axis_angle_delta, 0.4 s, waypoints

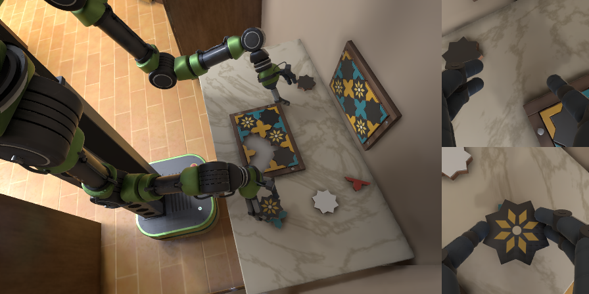R 472 -340 917, 42 -50 -76, -62 -77 17, 55, tips 0 -38 146, 12 29 146, -12 39 147. L 653 54 920, 63 -17 -76, -46 -87 -18, 72, tips 0 45 146, 12 -43 147, -12 -44 147. Camera 382 -495 1670, -2 46 -89, 98 -18 -12

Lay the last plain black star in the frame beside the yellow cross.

right position: 1.0 12.4 -1.1; rotation: -0.10 0.09 0.99 17.1; gripper: 3.8; thumb: 0.0 0.9 -0.2; index: 0.0 -0.2 0.0; middle: 0.0 -1.0 -0.1
left position: 9.2 7.0 -2.7; rotation: -0.22 -0.03 0.97 17.4; gripper: 7.2; thumb: 0.0 0.0 0.0; index: 0.0 0.0 0.0; middle: 0.0 0.0 0.0
